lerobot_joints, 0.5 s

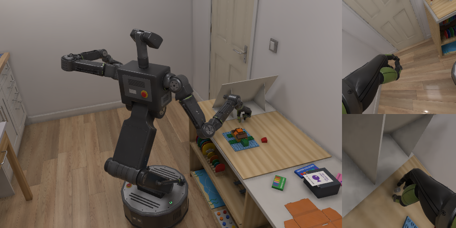R joints -12 35 30 108 30 -75 14, 372 -524 31, 0 -1 -100, 88 -47 0, 16, tips 15 25 125, 15 68 126, 6 44 74, -10 40 66, -22 39 60. L joints 66 125 -69 129 114 -46 -23, 276 423 232, 2 0 -100, -92 39 -1, 0, tips 33 -78 94, 29 -110 121, 5 -41 64, -9 -38 59, -22 -37 54. Torso joints 390. Base. Camera -1289 -952 1118, 73 44 -52, 49 -87 -5
{"right_j1.pos": -11.8, "right_j2.pos": 35.3, "right_j3.pos": 30.5, "right_j4.pos": 108.1, "right_j5.pos": 29.7, "right_j6.pos": -74.8, "right_j7.pos": 13.9, "right_grip.pos": 17, "right_thumb_x.pos": 15.3, "right_thumb_y.pos": 24.7, "right_thumb_z.pos": 124.9, "right_index_x.pos": 15.3, "right_index_y.pos": 68.5, "right_index_z.pos": 125.6, "right_middle_x.pos": 6.2, "right_middle_y.pos": 43.5, "right_middle_z.pos": 74.0, "right_ring_x.pos": -9.8, "right_ring_y.pos": 40.2, "right_ring_z.pos": 66.0, "right_little_x.pos": -21.6, "right_little_y.pos": 39.3, "right_little_z.pos": 59.8, "left_j1.pos": 66.2, "left_j2.pos": 124.5, "left_j3.pos": -69.1, "left_j4.pos": 129.5, "left_j5.pos": 114.2, "left_j6.pos": -46.4, "left_j7.pos": -22.8, "left_grip.pos": 0, "left_thumb_x.pos": 32.8, "left_thumb_y.pos": -77.9, "left_thumb_z.pos": 94.5, "left_index_x.pos": 28.9, "left_index_y.pos": -109.8, "left_index_z.pos": 121.3, "left_middle_x.pos": 5.1, "left_middle_y.pos": -40.6, "left_middle_z.pos": 63.5, "left_ring_x.pos": -9.4, "left_ring_y.pos": -37.5, "left_ring_z.pos": 59.0, "left_little_x.pos": -21.6, "left_little_y.pos": -37.3, "left_little_z.pos": 54.1, "t1.pos": 390.3, "forward.pos": 0.0, "left.pos": 0.0, "turn_left.pos": 0.0}

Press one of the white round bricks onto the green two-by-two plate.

{"right_j1.pos": -11.8, "right_j2.pos": 35.3, "right_j3.pos": 30.5, "right_j4.pos": 108.1, "right_j5.pos": 29.7, "right_j6.pos": -74.8, "right_j7.pos": 13.9, "right_grip.pos": 5, "right_thumb_x.pos": 15.3, "right_thumb_y.pos": 34.0, "right_thumb_z.pos": 124.9, "right_index_x.pos": 15.8, "right_index_y.pos": 60.2, "right_index_z.pos": 125.7, "right_middle_x.pos": 6.3, "right_middle_y.pos": 43.6, "right_middle_z.pos": 73.3, "right_ring_x.pos": -9.9, "right_ring_y.pos": 40.2, "right_ring_z.pos": 66.1, "right_little_x.pos": -21.4, "right_little_y.pos": 39.3, "right_little_z.pos": 59.9, "left_j1.pos": 66.2, "left_j2.pos": 124.5, "left_j3.pos": -69.1, "left_j4.pos": 129.5, "left_j5.pos": 114.2, "left_j6.pos": -46.4, "left_j7.pos": -22.8, "left_grip.pos": 0, "left_thumb_x.pos": 33.1, "left_thumb_y.pos": -78.4, "left_thumb_z.pos": 95.0, "left_index_x.pos": 28.8, "left_index_y.pos": -109.3, "left_index_z.pos": 121.2, "left_middle_x.pos": 5.1, "left_middle_y.pos": -40.6, "left_middle_z.pos": 63.4, "left_ring_x.pos": -9.5, "left_ring_y.pos": -37.6, "left_ring_z.pos": 59.0, "left_little_x.pos": -21.9, "left_little_y.pos": -38.1, "left_little_z.pos": 54.9, "t1.pos": 390.3, "forward.pos": 0.0, "left.pos": 0.0, "turn_left.pos": 0.0}
